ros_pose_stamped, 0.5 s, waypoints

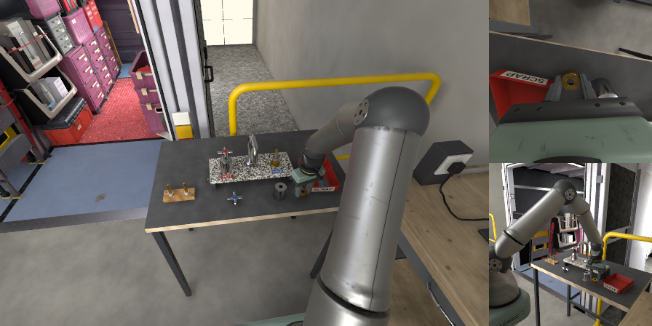R 532 -163 43, 0 0 -100, -24 97 0, 34. Base. Head -8 44. Camera 14 138 736, 71 -10 -70, -15 -99 0
pose: {position: {x: 0.5324, y: -0.1634, z: 0.0434}, orientation: {x: -0.119, y: 0.993, z: 0.000, w: 0.002}}
gripper: {position: 0.0344}
base: {forward: 0.0000, left: 0.0000, turn_left: 0.000}
head: {pan: -0.147, tilt: 0.770}

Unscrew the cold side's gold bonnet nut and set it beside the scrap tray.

pose: {position: {x: 0.5325, y: -0.1634, z: 0.0193}, orientation: {x: 0.006, y: 1.000, z: 0.000, w: 0.001}}
gripper: {position: 0.0000}
base: {forward: 0.0001, left: 0.0005, turn_left: 0.000}
